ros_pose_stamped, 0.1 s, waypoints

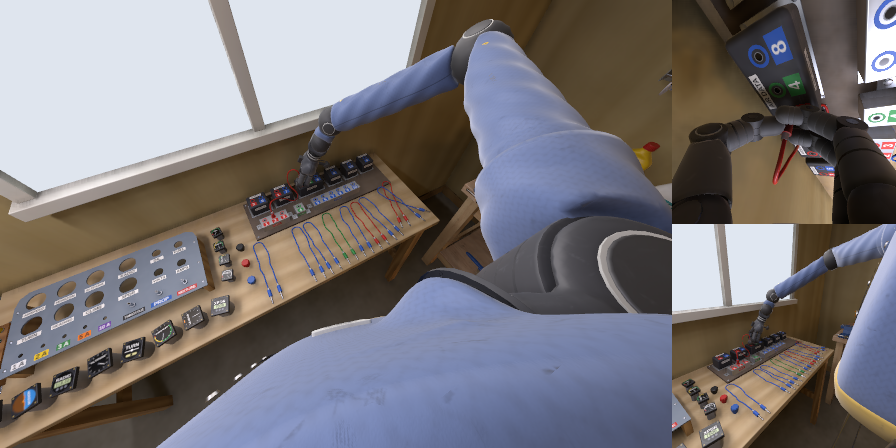R 877 -181 92, 31 32 -89, -91 38 -18, 0, tips 0 -11 157, 15 0 155, -15 15 160. Base. Head -24 57. Camera 120 -33 856, 50 -22 -84, -40 -92 0
pose: {position: {x: 0.8774, y: -0.1811, z: 0.0917}, orientation: {x: -0.553, y: 0.801, z: 0.044, w: 0.226}}
gripper: {position: 0.0000}
thumb: {thumb_x: 0.0000, thumb_y: -0.0106, thumb_z: 0.1567}
index: {index_x: 0.0152, index_y: -0.0004, index_z: 0.1555}
middle: {middle_x: -0.0152, middle_y: 0.0151, middle_z: 0.1600}
base: {forward: 0.0000, left: 0.0000, turn_left: 0.000}
head: {pan: -0.411, tilt: 0.988}

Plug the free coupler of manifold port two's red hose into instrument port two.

pose: {position: {x: 0.8758, y: -0.1847, z: 0.0717}, orientation: {x: -0.555, y: 0.809, z: 0.039, w: 0.190}}
thumb: {thumb_x: 0.0000, thumb_y: 0.0075, thumb_z: 0.1447}
index: {index_x: 0.0152, index_y: -0.0069, index_z: 0.1511}
middle: {middle_x: -0.0152, middle_y: -0.0055, middle_z: 0.1491}
head: {pan: -0.409, tilt: 0.987}
